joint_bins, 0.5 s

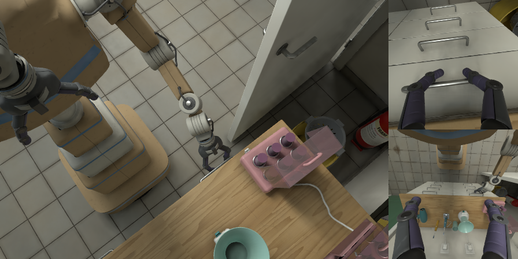R joints 162 -18 -136 65 27 90 164, 279 43 645, 0 0 -100, 0 100 0, 126, tips 0 -74 146, 0 74 147. L joints 10 17 -11 71 -12 -45 -69, 473 342 44, 53 4 -84, 4 100 7, 37, tips 0 27 146, 0 -27 147. Torso joints 596. Camera 597 122 1193, -24 19 -95, 61 79 0

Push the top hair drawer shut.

130 129 129 130 128 127 129 255 128 128 128 128 128 128 119 130 129 139 129 126 130 82 128 128 128 128 128 128 128
